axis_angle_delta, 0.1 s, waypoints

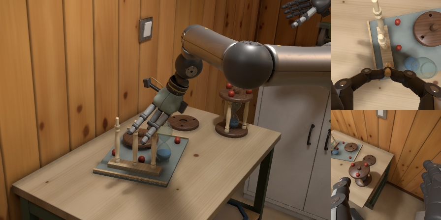R 489 -196 1271, 67 50 -55, 66 -73 15, 126, tips 0 -75 145, 23 74 147, 0 74 147, -23 74 147. L 507 486 1005, 36 18 -92, 29 -96 -7, 7, tips 0 16 129, 23 -103 129, 0 -9 131, -23 -102 129. Base. Camera -293 1260 1558, 64 -65 -40, -70 -71 5

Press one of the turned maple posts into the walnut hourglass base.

right position: 0.0 -0.1 0.0; rotation: 0.33 -0.94 0.08 0.1
left position: 0.0 0.0 0.8; rotation: -0.66 0.75 -0.08 0.3; gripper: 0.3; thumb: 0.0 -0.2 -0.1; middle: 0.0 0.2 0.0; ring: 0.0 -0.1 -0.1
base: -0.1 -0.1 0.0
